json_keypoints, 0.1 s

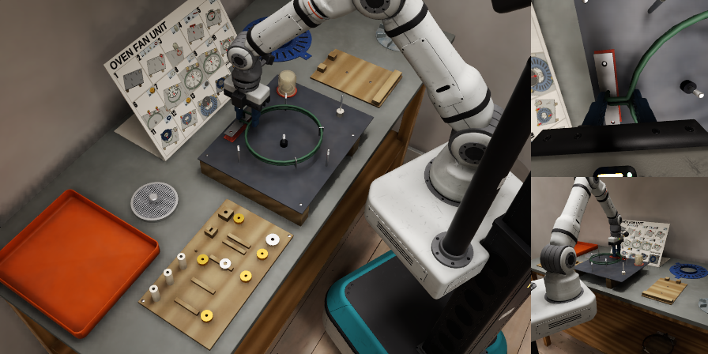R 503 329 98, 0 0 -100, -90 -43 0, 39. Base. Camera -401 826 1170, 52 -32 -79, -52 -85 0
{"arm": {"points": [503.5, 328.9, 218.0, 530.0, 341.7, 98.0, 476.8, 316.4, 98.0]}, "base": [0.0, 0.0, 0.000]}

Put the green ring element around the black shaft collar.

{"arm": {"points": [503.9, 328.5, 213.8, 524.4, 338.4, 93.6, 481.8, 318.2, 93.9]}, "base": [-0.1, 0.0, 0.001]}
